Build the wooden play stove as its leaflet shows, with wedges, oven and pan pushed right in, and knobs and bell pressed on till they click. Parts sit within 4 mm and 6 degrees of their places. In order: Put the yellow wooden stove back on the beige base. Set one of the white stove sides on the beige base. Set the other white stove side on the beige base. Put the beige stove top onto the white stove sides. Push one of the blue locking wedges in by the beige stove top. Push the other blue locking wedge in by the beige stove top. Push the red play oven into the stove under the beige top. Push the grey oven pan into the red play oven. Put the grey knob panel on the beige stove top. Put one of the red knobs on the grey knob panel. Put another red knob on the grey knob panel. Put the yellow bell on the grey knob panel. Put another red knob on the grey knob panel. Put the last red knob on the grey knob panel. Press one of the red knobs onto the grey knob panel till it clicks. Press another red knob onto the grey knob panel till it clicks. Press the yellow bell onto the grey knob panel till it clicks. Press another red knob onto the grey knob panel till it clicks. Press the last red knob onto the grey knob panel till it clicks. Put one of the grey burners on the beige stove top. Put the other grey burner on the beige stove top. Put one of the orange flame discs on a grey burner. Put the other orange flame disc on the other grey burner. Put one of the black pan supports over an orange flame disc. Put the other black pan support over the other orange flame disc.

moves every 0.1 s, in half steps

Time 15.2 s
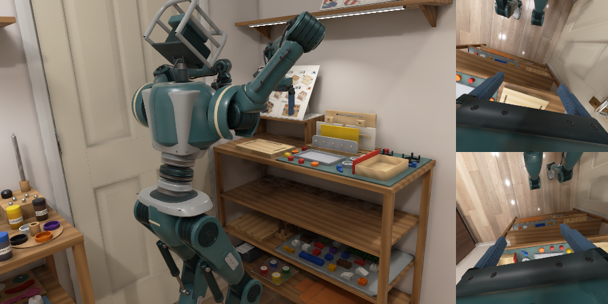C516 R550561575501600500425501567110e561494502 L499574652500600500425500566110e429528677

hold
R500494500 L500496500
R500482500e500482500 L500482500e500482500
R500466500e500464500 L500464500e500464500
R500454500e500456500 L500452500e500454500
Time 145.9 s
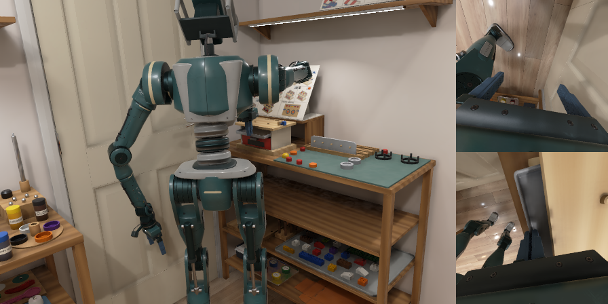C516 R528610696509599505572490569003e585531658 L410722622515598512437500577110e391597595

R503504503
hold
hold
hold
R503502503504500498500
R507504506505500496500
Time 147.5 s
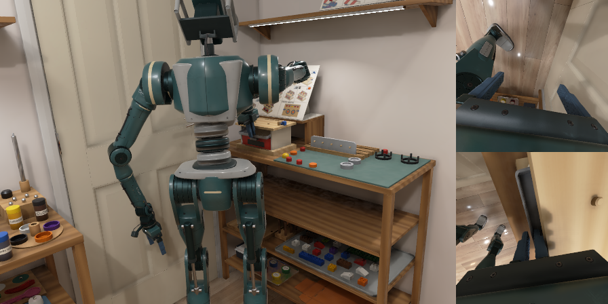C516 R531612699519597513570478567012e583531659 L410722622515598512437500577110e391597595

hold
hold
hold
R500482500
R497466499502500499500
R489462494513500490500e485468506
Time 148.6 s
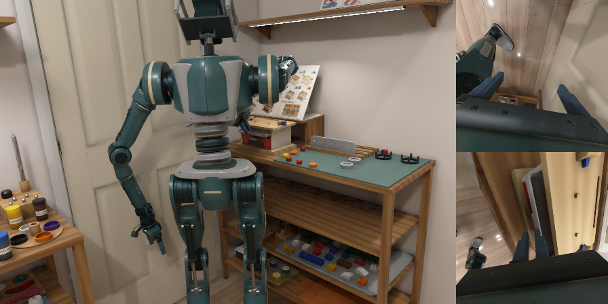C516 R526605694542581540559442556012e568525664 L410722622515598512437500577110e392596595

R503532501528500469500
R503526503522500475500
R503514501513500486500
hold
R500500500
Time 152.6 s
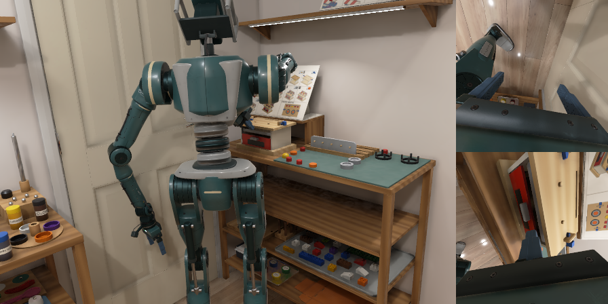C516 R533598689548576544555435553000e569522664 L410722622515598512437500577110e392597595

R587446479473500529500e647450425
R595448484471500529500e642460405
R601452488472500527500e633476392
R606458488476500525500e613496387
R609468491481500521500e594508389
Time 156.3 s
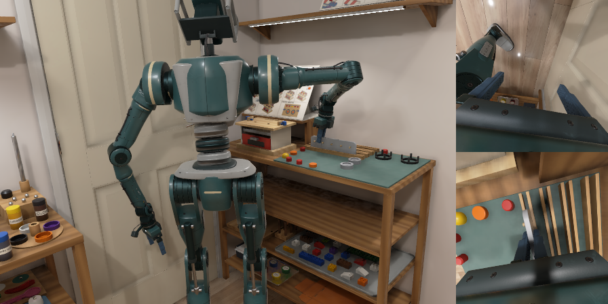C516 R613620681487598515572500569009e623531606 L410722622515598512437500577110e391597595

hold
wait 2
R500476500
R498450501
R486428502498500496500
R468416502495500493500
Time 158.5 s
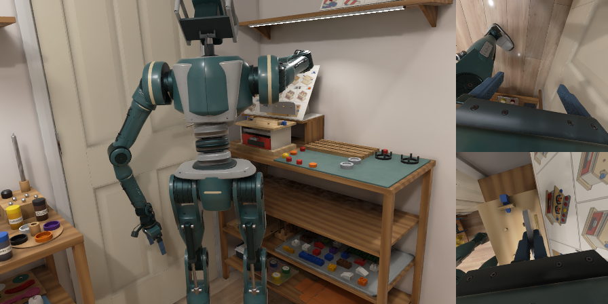C516 R554579733488598513573500568009e583520657 L410722622515598512437500577110e391597595

R477532538
R498522516
hold
R503500501
hold
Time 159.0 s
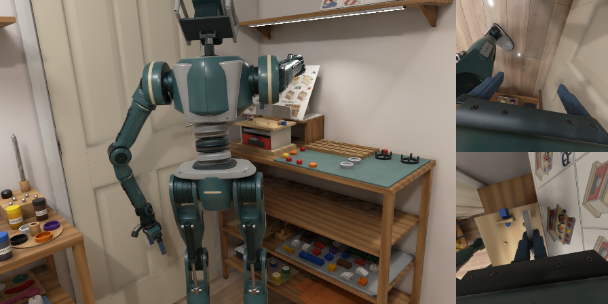C516 R549584740487598515573499568009e578524660 L410722622515598512437500577110e391597595

hold
hold
R503502501
R506504504
R507506506498500501500
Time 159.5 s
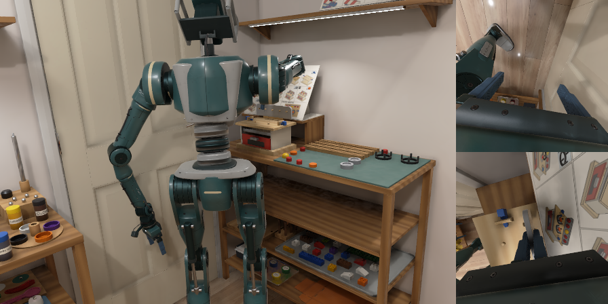C516 R550585741487598515573499569009e578524661 L410722622515598512437500577110e391597595

R505506507
R502508506
R501510502
R500512500
R502512499
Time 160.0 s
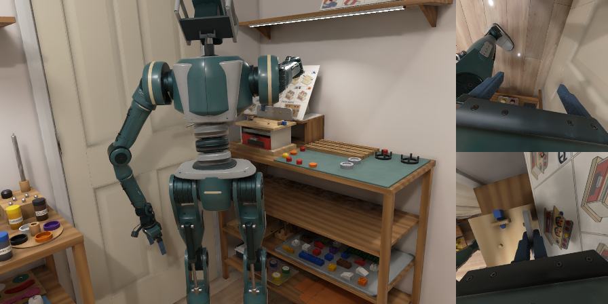C516 R551587742487598515573500569009e576526661 L410722622515598512437500577110e391597595

R500512500
R500510500
R500510500
R500508500
hold
hold
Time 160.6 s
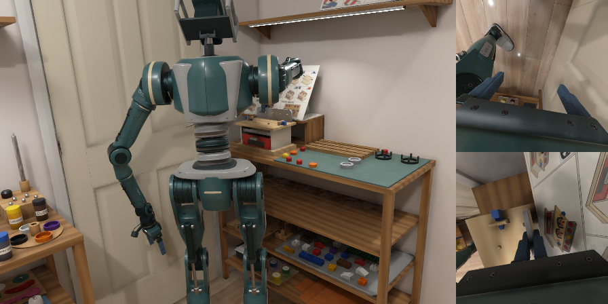C516 R551589742487598515573500569009e576527662 L410722622515598512437500577110e391597595

R500504500500500500515
R500500500
hold
hold
hold
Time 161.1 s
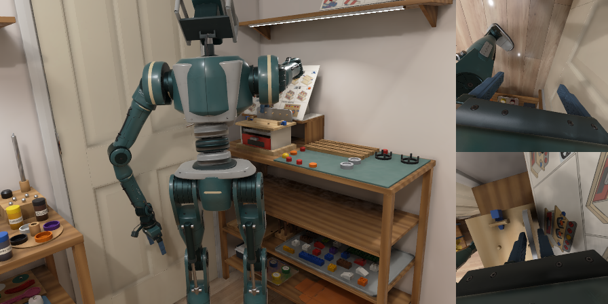C516 R551589742487598515573500569024e576527662 L410722622515598512437500577110e391597595

hold
hold
hold
hold
R503478497500500500513
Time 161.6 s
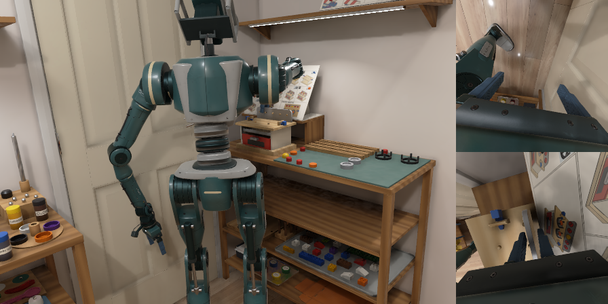C516 R551589742487598515573500569024e576527662 L410722622515598512437500577110e391597595

R508456492
R511444489500502500500e514462492
R513444484497504499500
R528448473497512497500
R544456455495522498500
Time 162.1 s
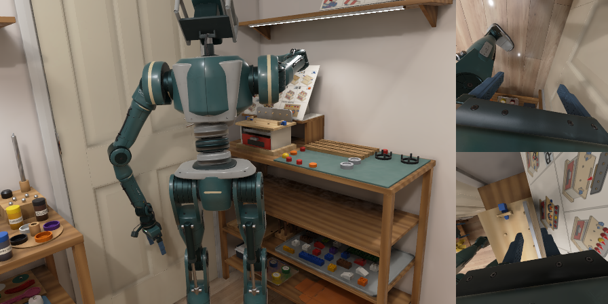C516 R554576738488598514576500565037e582518658 L410722622515598512437500577110e391597595

R563474439492534497500
R575490425490544496500
R580504421491548493500
R580512421491550493500
R580518423491550493500
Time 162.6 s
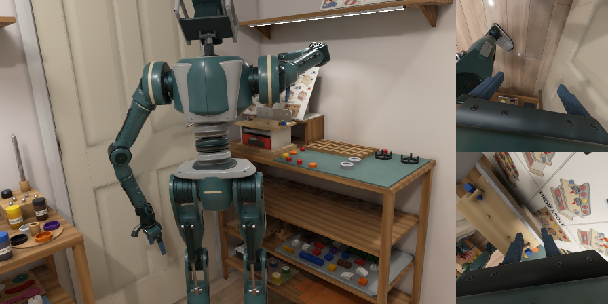C516 R574574719497599511595499531037e601513643 L410722622515598512437500577110e391597595

R581522425492550492500
R582524426494550492500
R584524426496550491500e545504436
R585524428496552491500e540506435
R584522432498550490500e535514440
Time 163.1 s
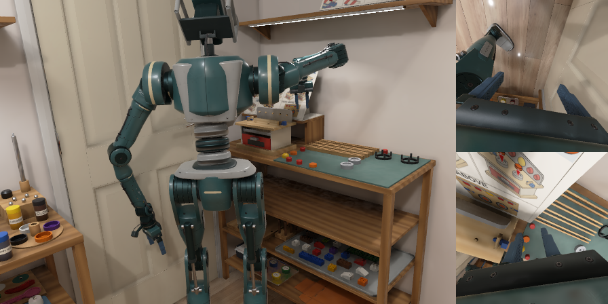C516 R598580697509599505598492479037e614514625 L410722622515598512437500577110e391597595

R587524433500550489500e533518438
R588526435500550489500e529524440
R590526436502550488500e526532439
R591526438501550487500e523536441
R592526440503550486500
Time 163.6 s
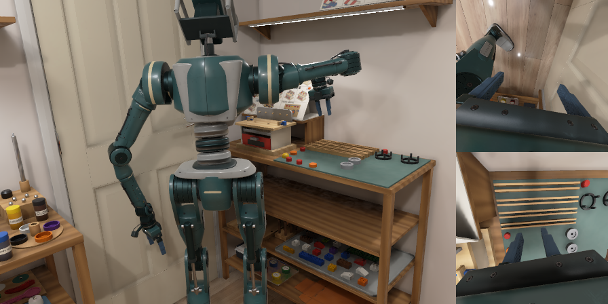C516 R622587679521598499576483438037e622522608 L410722622515598512437500577110e392596595

R591526442505550485500
R591530444506550484500
R593532448508550484500
R592536455508550484500
R592540461510550483500
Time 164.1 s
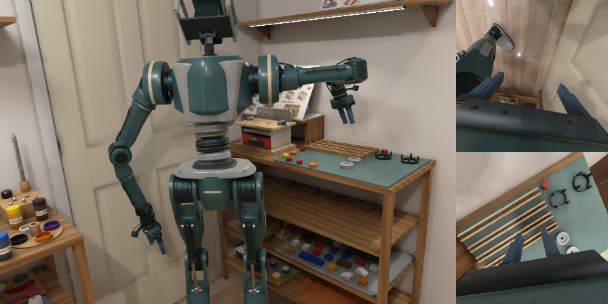C516 R646596665533594493537480409037e625528596 L410722622515598512437500577110e392596595

R592544470512548482500
R590550477514548481500
R587556490516548480500
R582562500516548480500
R583566506515546479500
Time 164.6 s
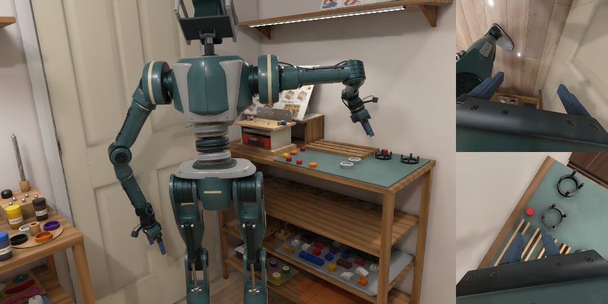C516 R671610661546588487490490401037e624530602 L410722622515598512437500577110e392596595

R577568509516540480500
R561560505513528486500
R540548503508516492500
R520528502
R505508502501500497500
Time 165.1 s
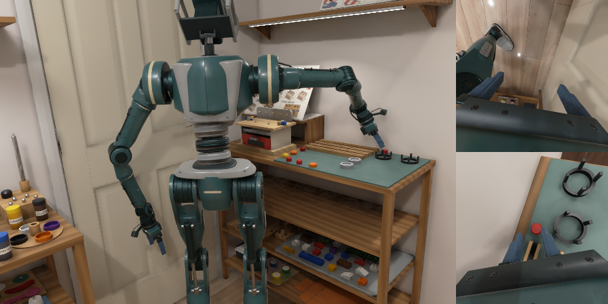C516 R683622661551584484471499404037e620537616 L410722622515598512437500577110e392596595

hold
R498500501500500500500
hold
hold
R505512487
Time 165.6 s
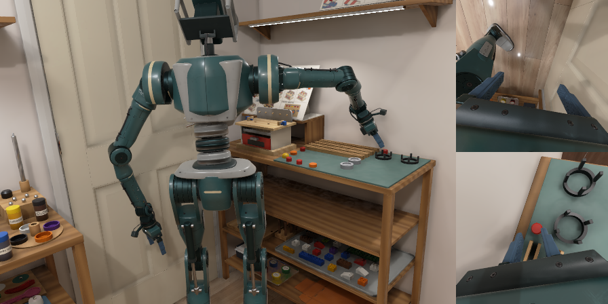C516 R683622661552584484472500404037e620537616 L410722622515598512437500577110e392596595

R512526477
R517532480
R515532489
R509520496
hold
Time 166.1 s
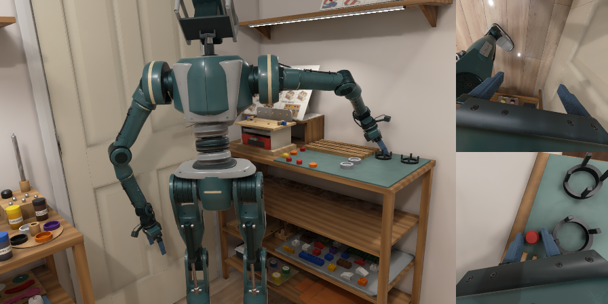C516 R686629657552584484472500404036e619541617 L410722622515598512437500577110e392596595

hold
hold
R502500499500500500464
hold
R500500500
hold
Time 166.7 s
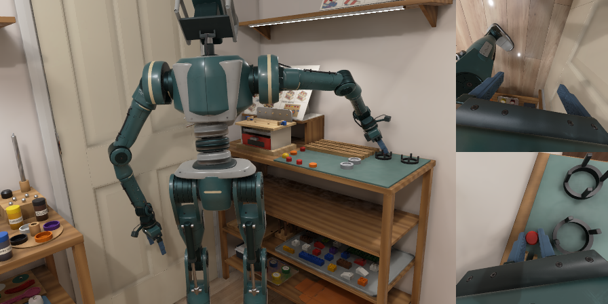C516 R686629657552584484472500404025e619541617 L410722622515598512437500577110e392596595

hold
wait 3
R498476501
R494448502498496501500
R479432507495488504500
R460428513492478506500
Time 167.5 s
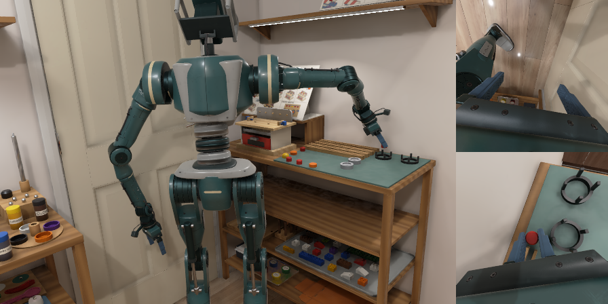C516 R685622658552584485474499403025e622536611 L410722622515598512437500577110e392596595

R439432519488466507500
R423438524487454510500
R413448526485450511500
R409458527484448509500
R408464528484446509500
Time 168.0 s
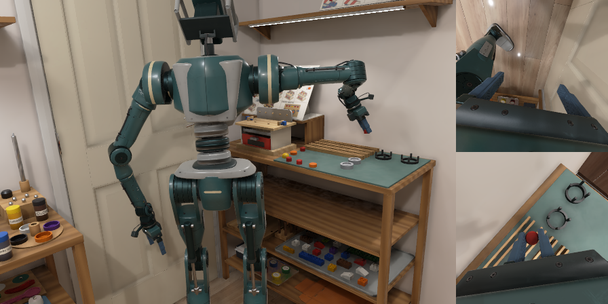C516 R666606664548587493511486402025e624531599 L410722622515598512437500577110e392596595

R406468529483446507500
R408472528485446506500
R407474531484444504500
R408474528484444504500
R407474531486444502500
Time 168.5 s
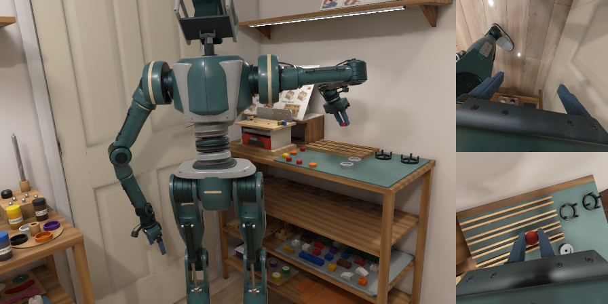C516 R641598672544590504558475422025e624530598 L410722622515598512437500577110e392596595

R408474530487444499500
R411472531486444497500e494482526
R412470533488444497500
R415468531489444494500
R415468531488442492500
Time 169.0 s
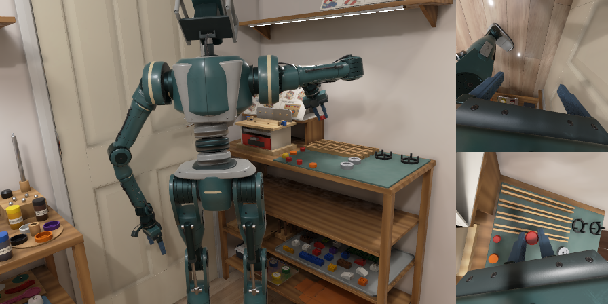C516 R615589681541590516589465470025e623526605 L410722622515598512437500577110e391597595

R417466535487442490500
R420464536488442488500
R422464535487444486500e480472552
R425464534489444483500e475466554
R426460535488444481500e472464553
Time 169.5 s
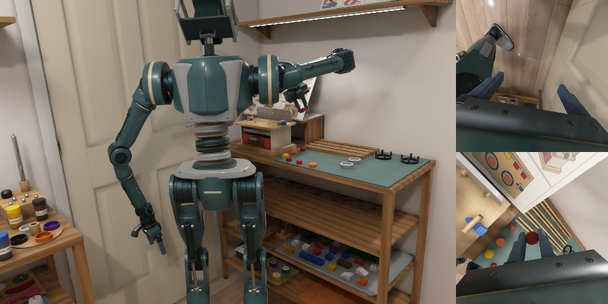C516 R595580690540588526587455518025e618519619 L410722622515598512437500577110e391596595

R429460538487444479500e467466555
R430460540489444479500
R432464539488444477500
R433468541487446473500
R434476543487448469500
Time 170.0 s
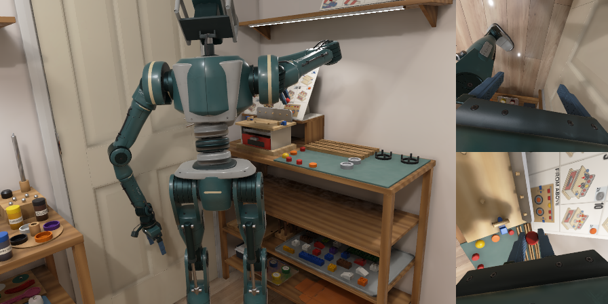C516 R574569702541583538549444567025e608510633 L410722622515598512437500577110e391597595

R436484544487448469500
R439494545486448467500e440476553
R440504547484450463500
R440514549486452461500
R443526550485456459500
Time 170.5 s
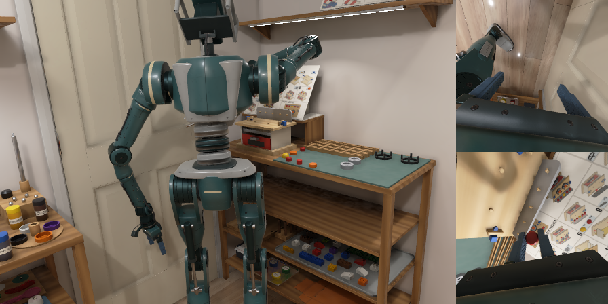C516 R557568714548574548494449586025e591505649 L410722622515598512437500578110e392596595

R449536550483458459500
R452546551482460458500
R453554554481464456500
R456560555481466454500
R459562556479466455500
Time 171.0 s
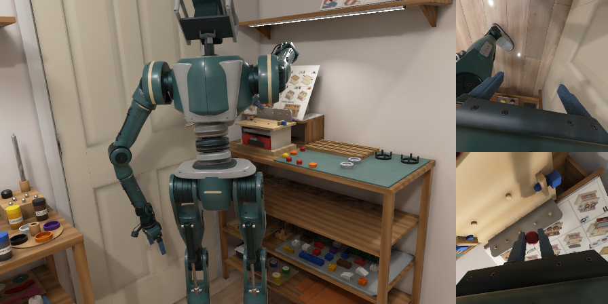C516 R545581729558561554447477582025e567512662 L410722622515598512437500577110e392596595

R466554553481470460500
R483538546488480471500e453554518
R500522537492488482500e480540509
R509510520e495522504
R505502507499498498500e500502500
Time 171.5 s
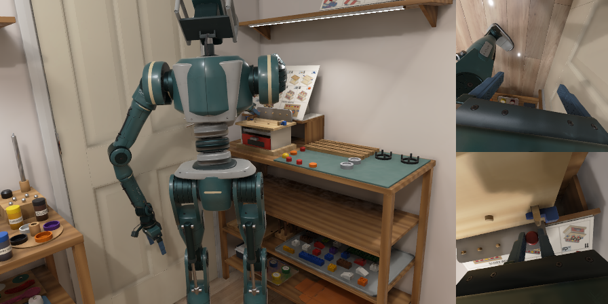C516 R541590740562553558432501573025e556522666 L410722622515598512437500577110e391597595

hold
R500500500
hold
R501500508
R502496514
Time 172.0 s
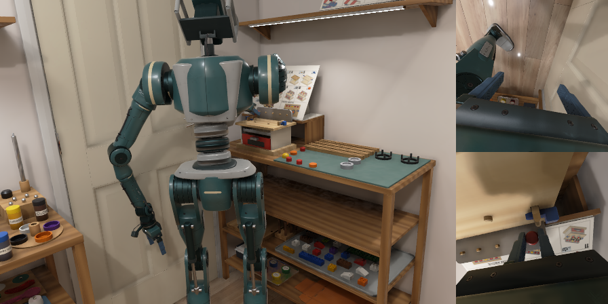C516 R541590740562553558432501573025e555522666 L410722622515598512437500577110e391597595

R501498513
hold
hold
hold
R506498504501500497500
R512498508503500497500
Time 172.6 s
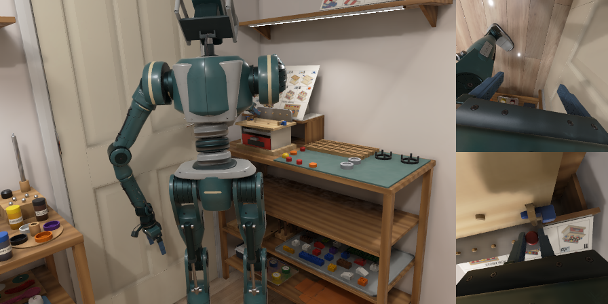C516 R541589742562553558431501573025e555523666 L410722622515598512437500577110e391597595

R510498509
R509498507
R508500508
R508500508
hold
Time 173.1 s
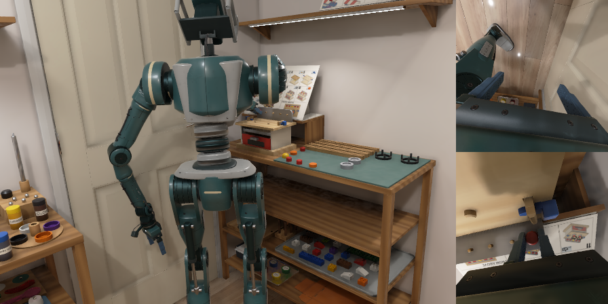C516 R544589744563551558431501573025e555523666 L410722622515598512437500577110e391597595

hold
hold
R500500500500500500510
hold
hold
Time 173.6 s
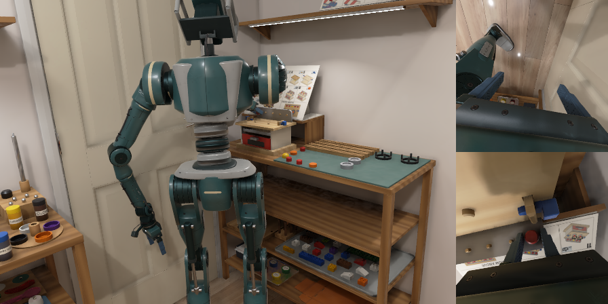C516 R544589745563551558431501573035e555523666 L410722622515598512437500577110e391597595

hold
hold
hold
hold
hold
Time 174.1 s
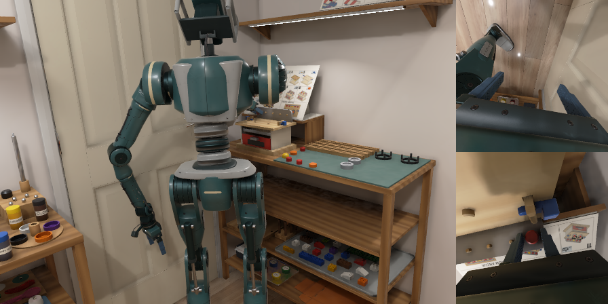C516 R544589745563551558431501573035e555523666 L410722622515598512437500577110e391597595

hold
hold
R486488487500500500503
R472474470
R472468453499502509500
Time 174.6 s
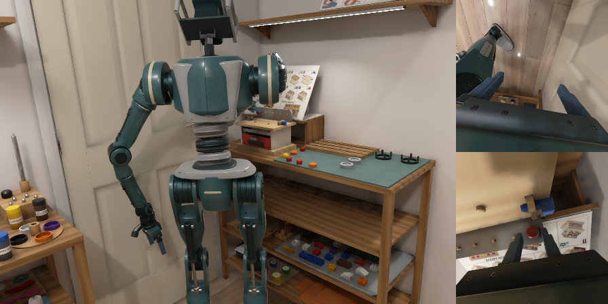C516 R540586740562552559431501573038e555521666 L410722622515598512437500577110e391597595

R483470438500506522500
R504478427500514537500
R525490420497522549500
R541498418495526556500
R550502418494530559500
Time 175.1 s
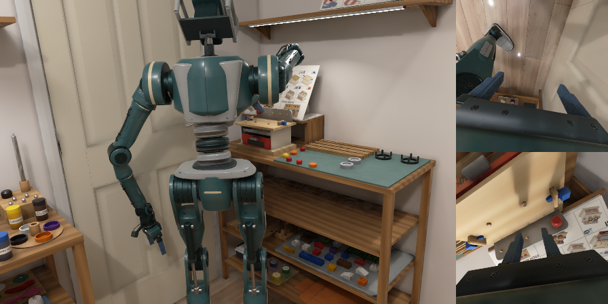C516 R545582720546575549449477583038e576513659 L410722622515598512437500577110e391597595

R557506419492532558500
R562506420491534556500
R568506419490536554500
R572506420490536550500
R580508423493534544500
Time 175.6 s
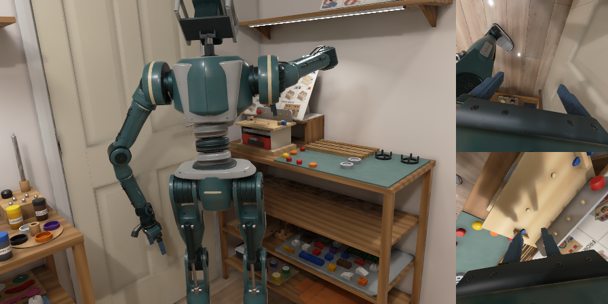C516 R562584698516593533492468595038e607517637 L410722622515598512437500577110e391597595

R586510427493532540500
R588520435495534539500
R586532446497536540500
R581548460501540543500
R573558472502542545500
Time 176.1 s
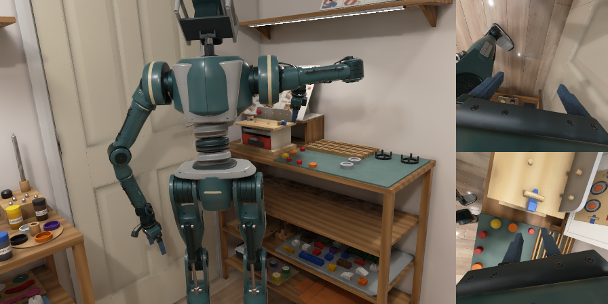C516 R585593683489595530535475590038e624528604 L410722622515598512437500577110e391597595

R565568484502544545500
R556576494501544543500
R546584502498540542500
R534586509498534538500
R516578517500522526500e499506533
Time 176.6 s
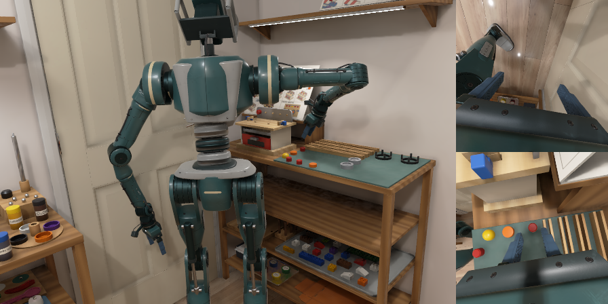C516 R597614682467587538570496571038e625533595 L410722622515598512437500577110e391597595

R497560519499510513500e496502543
R492534512500504504500
hold
R500500500
hold
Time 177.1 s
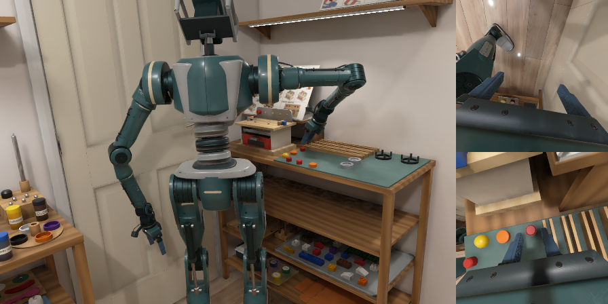C516 R596620684465585538572498569038e624534600 L410722622515598512437500577110e392596595

R498502501
R494514502
R489528505
R488534507498500501500
R486532508
